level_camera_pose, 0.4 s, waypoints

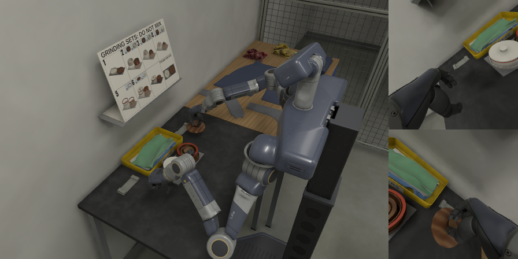R 14 1078 1386, 0 100 0, -87 0 50, 15, tips 15 31 124, 23 60 125, 6 62 125, -10 43 56, -22 41 51. L -126 1018 880, 0 100 1, 87 1 -49, 46, tips 15 -16 124, 24 -77 125, 7 -77 125, -10 -40 66, -21 -39 59. Base. Camera 1170, 0 63 78, 100 -1 0
R503770596500600500413500550015t500500500i500500500m500500500r500500500l500500500 L468755470500600501587501451046t500500500i500500500m500500500r500500500l500500500 B500500500

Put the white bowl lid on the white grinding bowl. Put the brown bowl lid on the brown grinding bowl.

R498767567500600500413500550000t501530487i498485494m499483492 L468755468500600500587500451046t500501501i500501500r500500499
